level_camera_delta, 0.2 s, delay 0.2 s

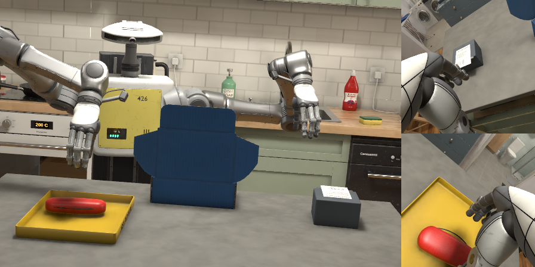R -276 410 1594, -5 100 1, -5 1 -100, 93, tips 10 -4 134, 25 106 136, 7 106 136, -12 106 131. L 343 363 1954, 0 100 0, -20 0 98, 104, tips 9 10 133, 25 -112 135, 6 -113 135, -11 -113 131. Base. Camera 559, 1 20 98, 100 -6 0

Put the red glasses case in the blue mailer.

R488553477498494494499t500500500i500499500m500499500r500500500 L500500500500500500500 B500500500
